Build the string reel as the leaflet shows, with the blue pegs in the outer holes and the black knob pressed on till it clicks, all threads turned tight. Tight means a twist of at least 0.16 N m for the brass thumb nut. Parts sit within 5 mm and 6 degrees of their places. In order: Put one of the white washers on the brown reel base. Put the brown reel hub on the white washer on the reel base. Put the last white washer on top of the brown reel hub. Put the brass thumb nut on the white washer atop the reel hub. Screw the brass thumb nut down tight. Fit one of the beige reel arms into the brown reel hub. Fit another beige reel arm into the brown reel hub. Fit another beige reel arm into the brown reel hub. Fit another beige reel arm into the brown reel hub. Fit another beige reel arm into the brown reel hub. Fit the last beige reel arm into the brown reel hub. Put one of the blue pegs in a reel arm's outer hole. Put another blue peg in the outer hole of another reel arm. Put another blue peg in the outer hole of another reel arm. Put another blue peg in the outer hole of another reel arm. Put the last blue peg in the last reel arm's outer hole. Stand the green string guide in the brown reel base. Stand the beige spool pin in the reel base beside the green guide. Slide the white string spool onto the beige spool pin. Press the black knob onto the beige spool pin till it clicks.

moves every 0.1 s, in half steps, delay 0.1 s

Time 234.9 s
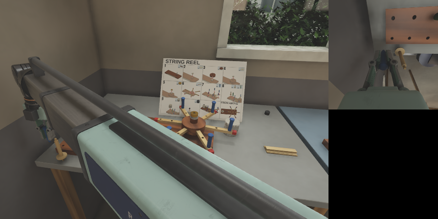C530 R394597386492600501598508483015e415542367

R636432562498506496500
R643440557500506494500
R648456554500508494500
R651472551498508493500
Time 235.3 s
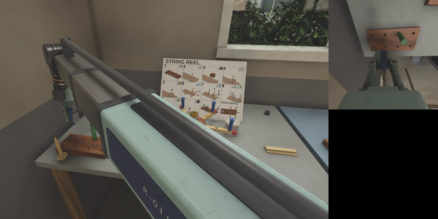C530 R416586396494600501598506480015e432532376

R655490549498508493500
R655504549498506493500
R657514548500506494500
R657520548500506494500
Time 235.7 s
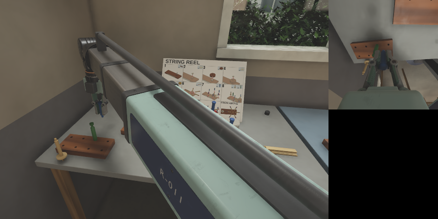C530 R441584404497600500597503476015e453529383

R657522548500506494500
R657524548500506494500
R655524549500506494500
R652524547500504494500
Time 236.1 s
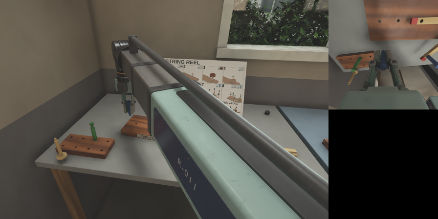C530 R466587412500600499596500473015e474532389

R639522543
R619520535500502497500
R589514527
R562510518
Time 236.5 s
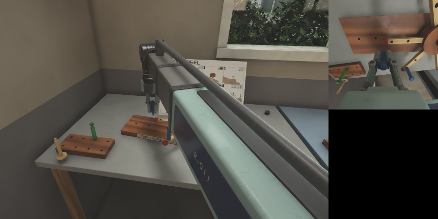C530 R488591419501600499596498471015e492535395

R533506511
hold
hold
hold
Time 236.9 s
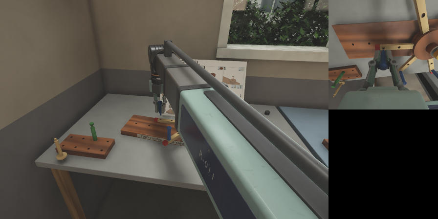C530 R494592421502600499596498471015e499536397

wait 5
R501506499
R500514497
R500520497
R500522497
